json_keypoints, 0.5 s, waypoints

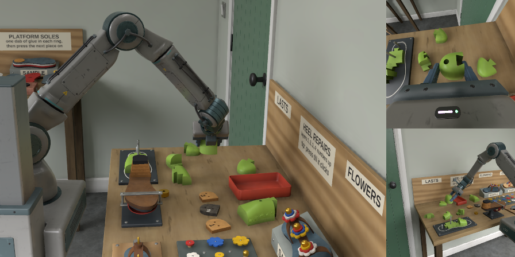R 397 -490 111, 73 3 -69, 5 -100 1, 55. Base. Camera -1253 -422 709, 95 -1 -32, 0 -100 2
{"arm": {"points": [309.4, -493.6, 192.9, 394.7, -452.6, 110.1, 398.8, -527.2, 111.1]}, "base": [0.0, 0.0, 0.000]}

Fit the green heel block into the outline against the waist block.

{"arm": {"points": [352.0, -503.5, 217.7, 393.8, -420.8, 135.6, 436.3, -464.5, 135.7]}}
